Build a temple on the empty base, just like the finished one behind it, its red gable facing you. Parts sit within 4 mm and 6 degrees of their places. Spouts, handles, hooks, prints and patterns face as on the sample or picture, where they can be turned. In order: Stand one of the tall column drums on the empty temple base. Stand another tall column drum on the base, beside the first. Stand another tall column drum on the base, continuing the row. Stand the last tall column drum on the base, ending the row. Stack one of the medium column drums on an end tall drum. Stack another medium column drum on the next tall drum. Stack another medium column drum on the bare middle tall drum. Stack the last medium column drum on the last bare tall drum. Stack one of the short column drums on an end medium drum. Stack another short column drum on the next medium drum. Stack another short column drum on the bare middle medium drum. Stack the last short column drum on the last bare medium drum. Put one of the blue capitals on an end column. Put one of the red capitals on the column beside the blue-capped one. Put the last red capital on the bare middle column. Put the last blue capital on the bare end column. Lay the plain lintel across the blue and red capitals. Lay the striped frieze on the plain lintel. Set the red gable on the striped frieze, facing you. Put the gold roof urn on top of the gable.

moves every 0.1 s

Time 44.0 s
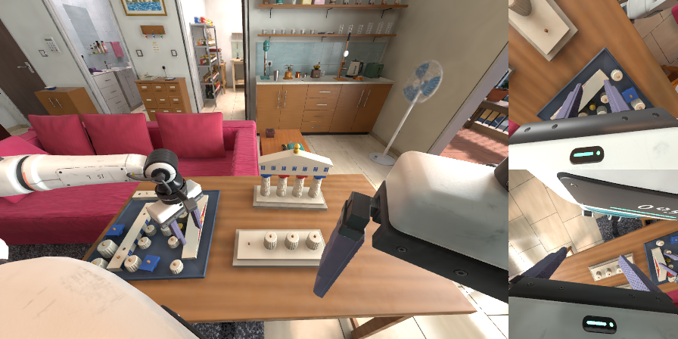C538 R536558257500600500413500549128e606508237 L448624322500600500445500417053e382544294

L447500498500504500500
L448500498500504500500e481470459
L447500498500504501500
L447500499500504501500
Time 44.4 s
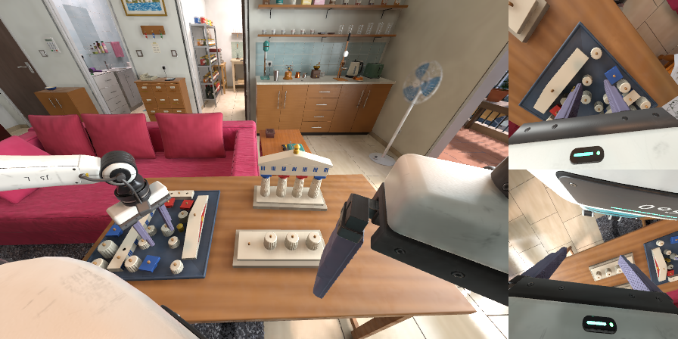C538 R536559257500600500413500549128e606508237 L425624321500600500440501420053e373530276

L447501498500504501500
L447500499500504500500
L447500498500504500500
L447501498500504501500e499491477
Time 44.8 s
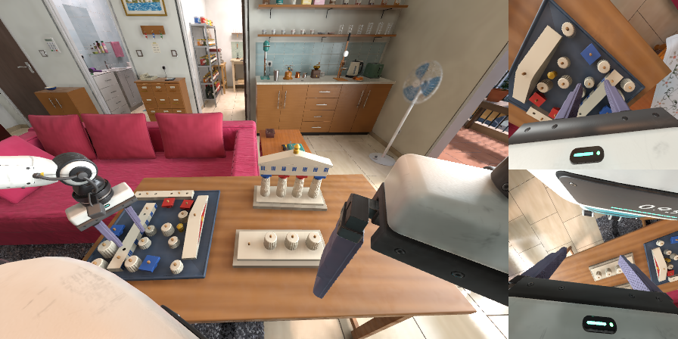C538 R536559257500600500413500549128e606508237 L401624320501600500435501424053e371521262

L447501499500503501500e499496481
L450503499500502500500
L456506499500502500500
L467511499
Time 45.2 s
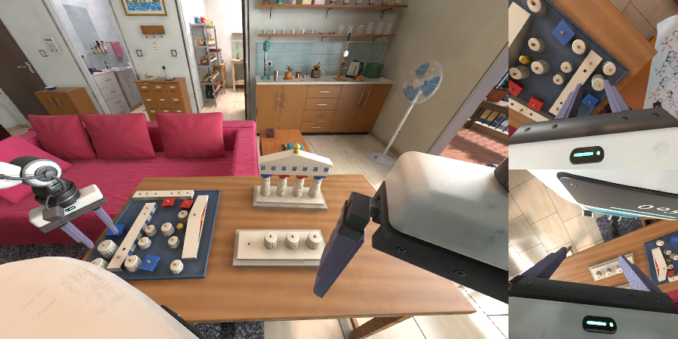C538 R536558257500600500413500549128e606508237 L381626320501600500433501426053e371520256

L482515499
L493515500
L498510500
L500505500
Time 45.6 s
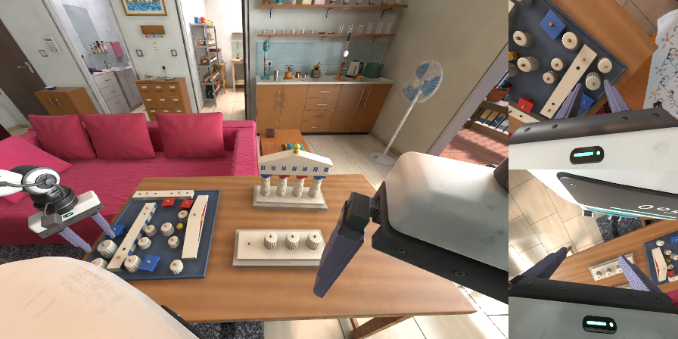C538 R536558257500600500413500549128e606508236 L377631319501600500433501426053e371521258

hold
hold
L500500500
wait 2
L500504500
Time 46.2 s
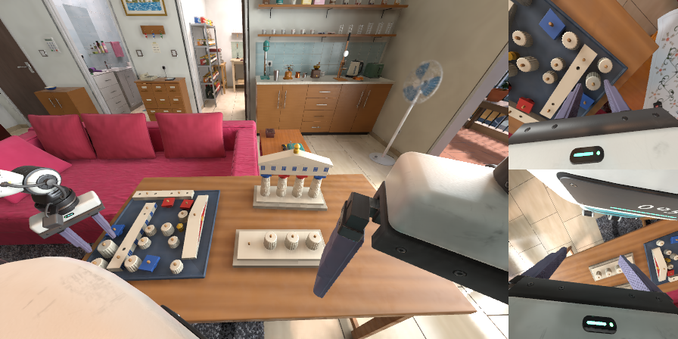C538 R536558257500600500413500549128e606508237 L377632319500600500433501426053e371521258

L500510499499500501500
L500515499
L500517500500499500500
L500514500
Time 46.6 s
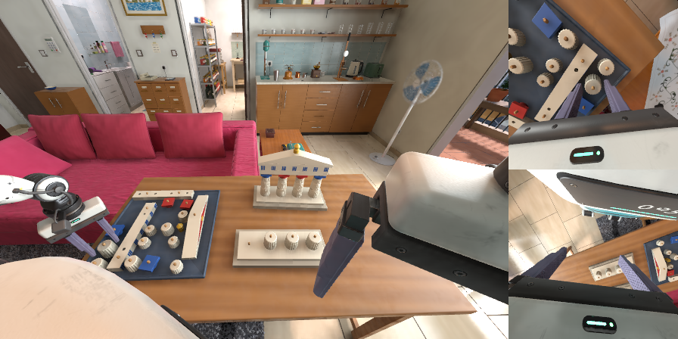C538 R536558257500600500413500549128e606508237 L377638319500600500433500426053e371523261

L500509500
hold
hold
L500500500500500500475
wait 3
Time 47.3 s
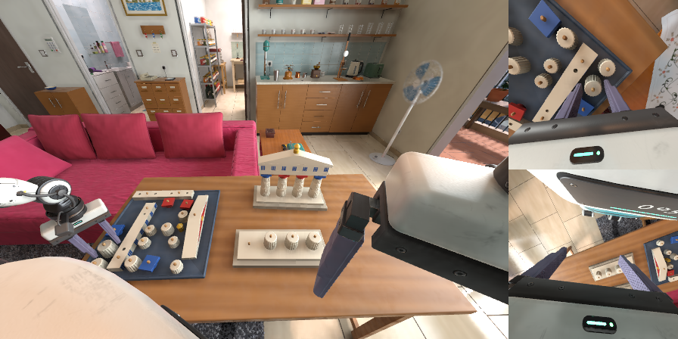C538 R536558257500600500413500549128e606508237 L377640319500600500433500426053e371524263

hold
hold
L500499500
L500494500
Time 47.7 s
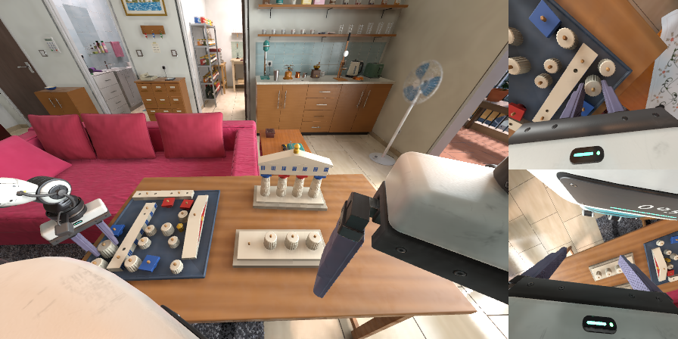C538 R536558257500600500413500549128e606508237 L377640319500600500433500426041e371524263

L501487500e499498491
L503480500
L508475501
L521478500
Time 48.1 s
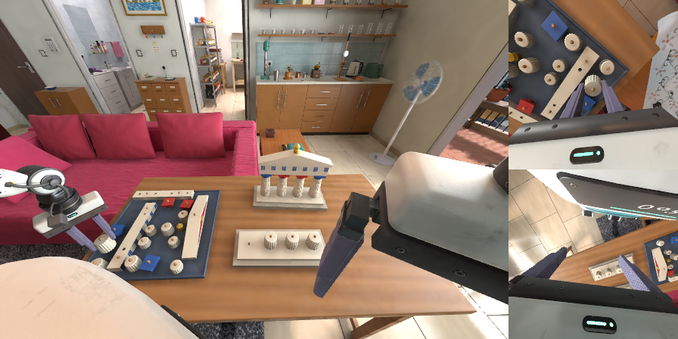C538 R536558257500600500413500549128e606508237 L380630319500600500433500425041e371521258

L536484501
L546491502
L552496502500501500500e500507514
L554498502e500512518
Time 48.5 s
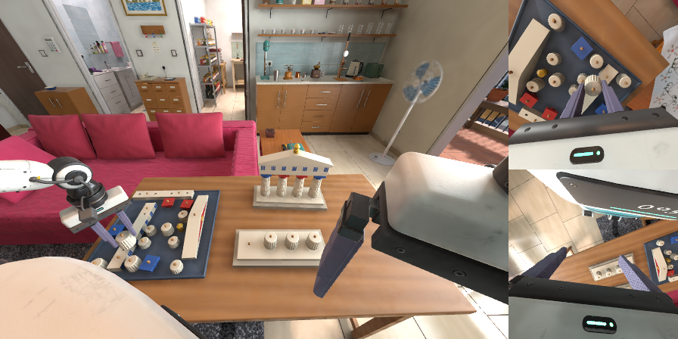C538 R536559257500600500413500549128e606508237 L401627320499600500433499426041e371521262

L554499502500501499500
L554499502
L554499502500501499500
L554499502
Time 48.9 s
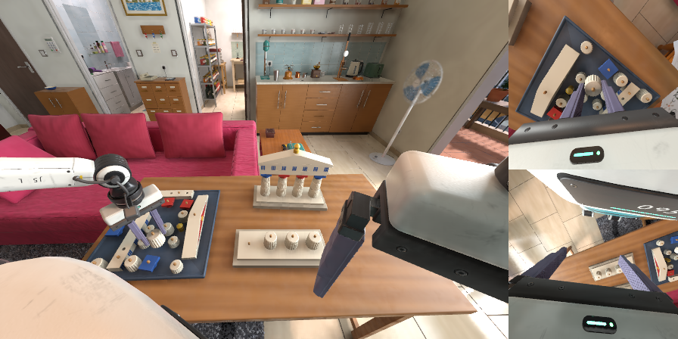C538 R536558257500600500413500549128e606508237 L425626321499600500432499427041e373528274

L554499502500501500500
L554499502500501500500
L554499502
L554499502500501499500
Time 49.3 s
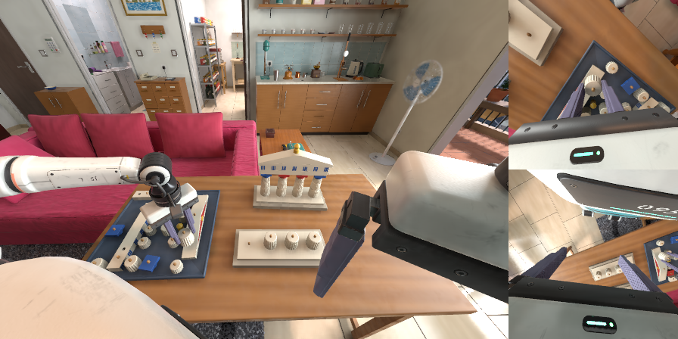C538 R536558257500600500413500549128e606507236 L446626322499600500431499428041e380542291

L553499502
L553499502500501499500e537528537
L554499501e542522536
L554499501e546520533
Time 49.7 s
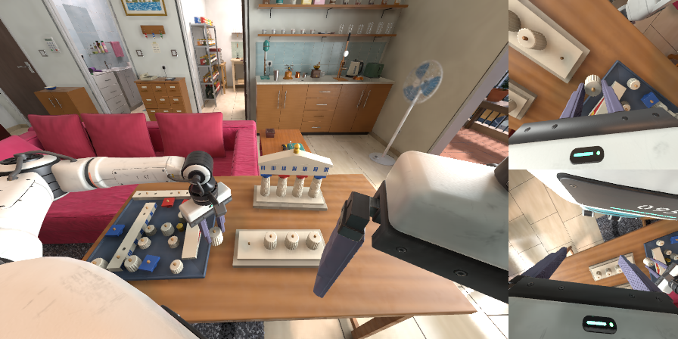C538 R536558257500600500413500549128e606507237 L472626322500600499430499429041e396554308

L553500502501501499500
L550501502
L545502501
L533505501
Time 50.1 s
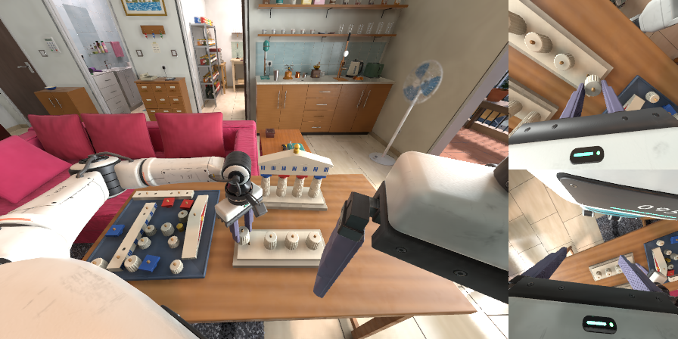C538 R536558257500600500413500549128e606508237 L491626323500600500429500429041e417562318

L519509500
L508509500
L502506500
L500503500
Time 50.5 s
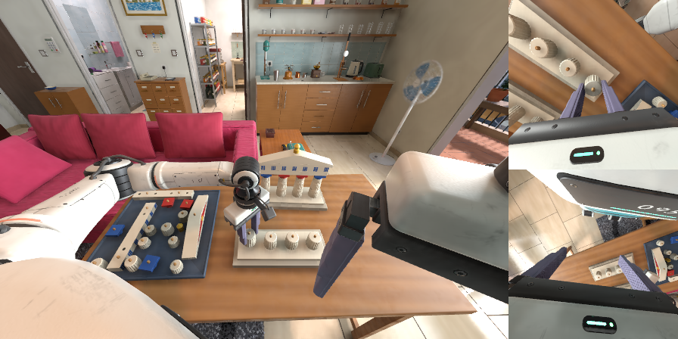C538 R536558257500600500413500549128e606508237 L497630323500600500429500429041e421564320

hold
hold
L500499500499500501500
hold
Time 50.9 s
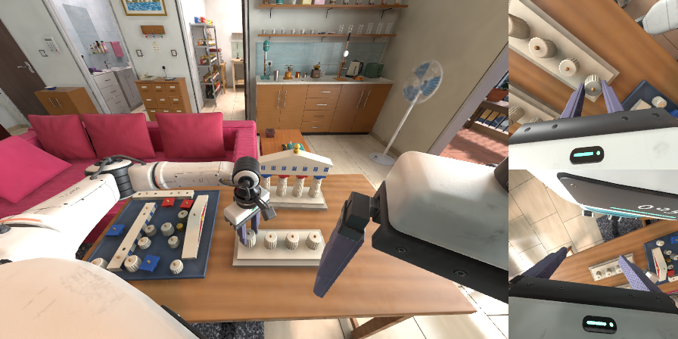C538 R536558257500600500413500549128e606508237 L497630323500600500429500429041e422564320

hold
hold
L500503500501500499500
L500506500
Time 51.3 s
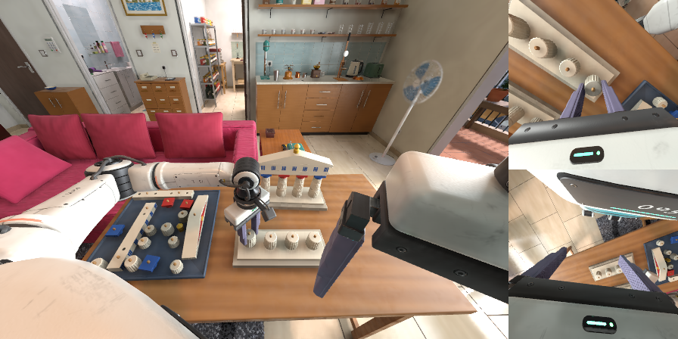C538 R536558257500600500413500549128e606508237 L497630323500600500429500429041e422564320

L500507500
L500507501
L500506500
L500505500
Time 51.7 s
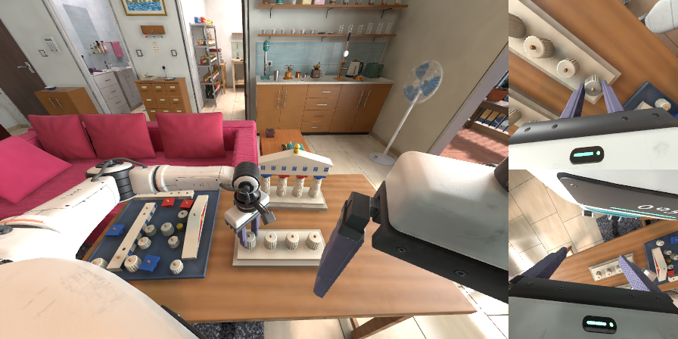C538 R536558257500600500413500549128e606508237 L497634323500600500429500429041e421566319

hold
hold
L500500500
hold
L500500500500500500512
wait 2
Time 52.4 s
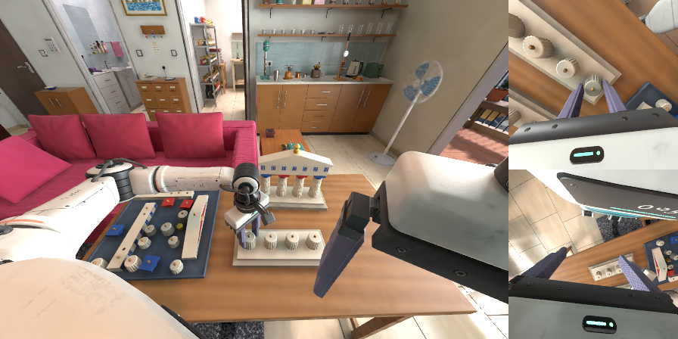C538 R536558257500600500413500549128e606508237 L497634323500600500429500429053e421566319

hold
L500499500
L500495500
L500488500
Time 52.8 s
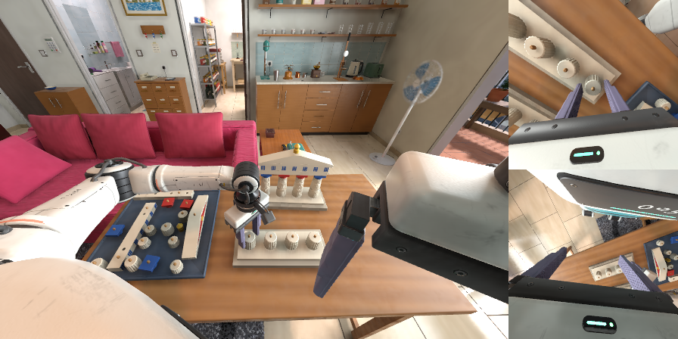C538 R536558257500600500413500549128e606508237 L497633323500600500429500429053e421566319

L500478500
L497471500
L488473502
L476481505500500500497
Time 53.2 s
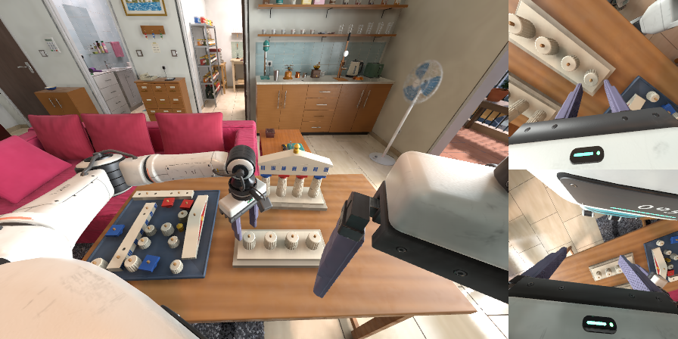C538 R536558257500600500413500549128e606508237 L493621324501600500429501429053e419561320

L463491508
L454499509
L450505509
L449508510500499501500
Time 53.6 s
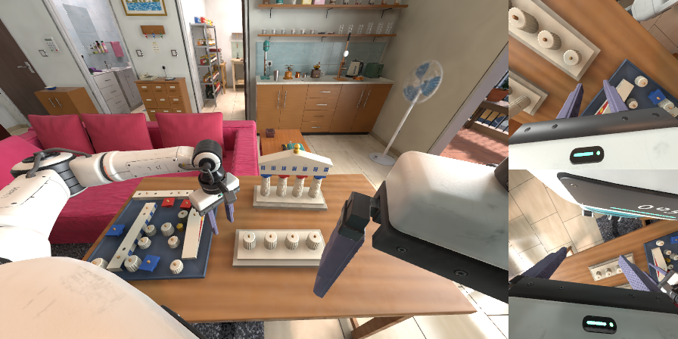C538 R536558257500600500413500549128e606508237 L473621328501600500429501429050e401555312

L449510510
L449510510
L449510510
L449510510500499500500
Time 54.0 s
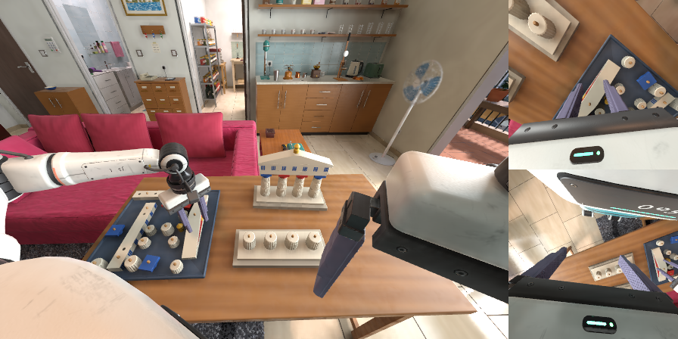C538 R536558257500600500413500549128e606508237 L450626333500600500430501429050e386547299

L449510510
L450509510500499501500
L452509509500499501500
L455510509
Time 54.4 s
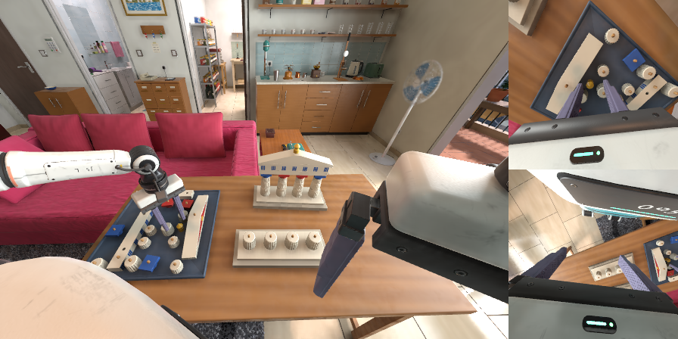C538 R536558257500600500413500549128e606508237 L431630336500600500431500428050e378539288

L464510507
L476509505
L488507502
L496505500
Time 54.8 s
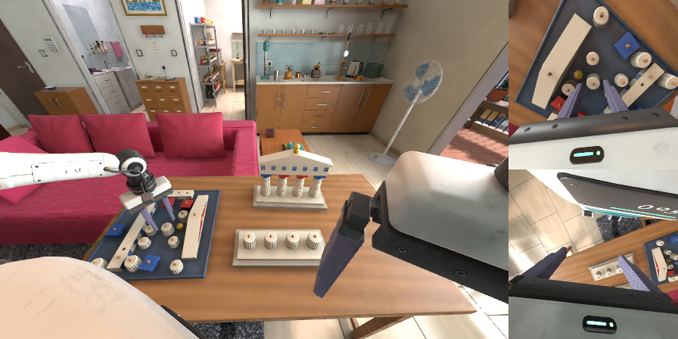C538 R536558257500600500413500549128e606508236 L419634338500600500431500428050e376536285

L500503500
hold
hold
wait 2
L500505500
